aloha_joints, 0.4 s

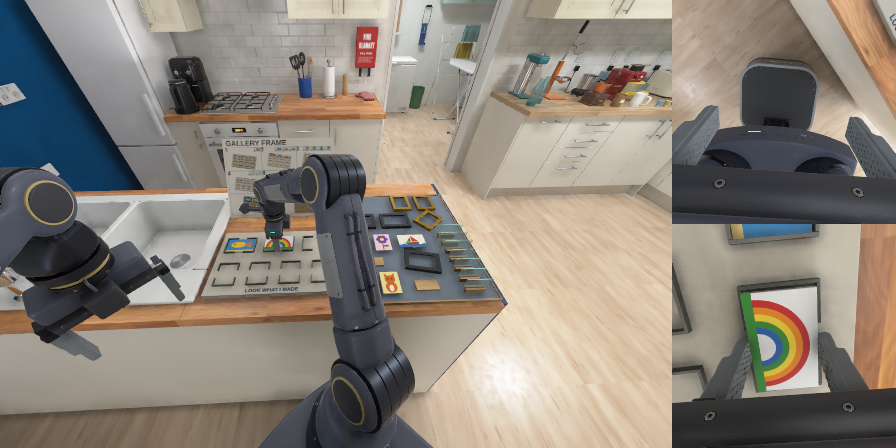R joints 11 36 -8 78 -18 55 -52, 546 -383 43, 9 -3 -100, 67 -74 8, 57. L joints -48 24 -5 79 -13 91 44, 377 -6 281, 0 0 -100, 0 -100 0, 110. Torso joints 535. Base. Head -50 42. Camera 26 -65 645, 47 -57 -67, -77 -64 0
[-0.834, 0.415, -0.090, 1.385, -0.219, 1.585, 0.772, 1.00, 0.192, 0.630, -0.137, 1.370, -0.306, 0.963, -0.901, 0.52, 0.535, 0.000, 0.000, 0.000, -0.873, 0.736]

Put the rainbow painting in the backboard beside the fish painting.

[-0.835, 0.415, -0.089, 1.385, -0.219, 1.585, 0.772, 1.00, 0.209, 0.691, -0.128, 1.280, -0.282, 1.068, -0.925, 0.61, 0.535, 0.000, 0.000, 0.000, -0.872, 0.736]
